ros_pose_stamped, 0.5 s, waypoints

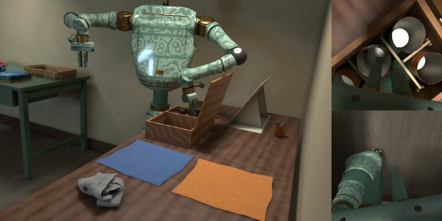R 328 -381 300, -1 1 -100, -4 -100 -1, 16. L 272 226 80, -10 28 -95, 93 36 1, 17. Base. Camera 1782 240 516, -95 -11 -28, -13 99 7
right_pose: {position: {x: 0.3276, y: -0.3815, z: 0.3002}, orientation: {x: -1.000, y: 0.020, z: 0.004, w: 0.003}}
right_gripper: {position: 0.0158}
left_pose: {position: {x: 0.2718, y: 0.2258, z: 0.0801}, orientation: {x: -0.559, y: -0.815, z: -0.090, w: 0.122}}
left_gripper: {position: 0.0167}
base: {forward: 0.0000, left: 0.0000, turn_left: 0.000}

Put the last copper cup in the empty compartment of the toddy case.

right_pose: {position: {x: 0.3276, y: -0.3814, z: 0.3003}, orientation: {x: -1.000, y: 0.020, z: 0.004, w: 0.003}}
left_pose: {position: {x: 0.2878, y: 0.2643, z: 0.2612}, orientation: {x: -0.604, y: -0.786, z: -0.081, w: 0.100}}
left_gripper: {position: 0.0197}
